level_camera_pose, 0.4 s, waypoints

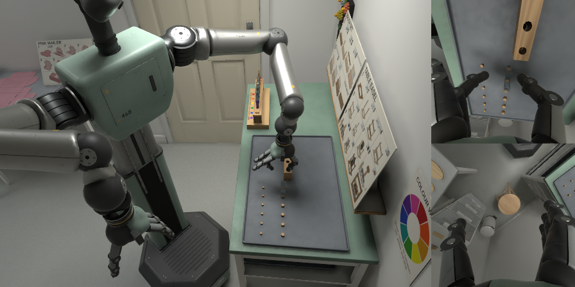R -265 691 360, 0 100 0, 72 0 70, 126, tips 0 -75 145, 23 74 147, 0 74 147, -23 74 147. L 139 1003 837, -6 100 1, 99 6 -15, 48, tips 0 33 145, 23 -99 132, 0 -32 146, -23 -102 129. Base. Camera 1114, -9 70 71, 99 12 0
R434673340500600500572500570126t500500500i500500500m500500500r500500500 L535751459494600501599506485048t500500500i500500500m500500500r500500500 B500500500

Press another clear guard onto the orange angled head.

L536759442494600501599506485048t500501500i500496496m500500501
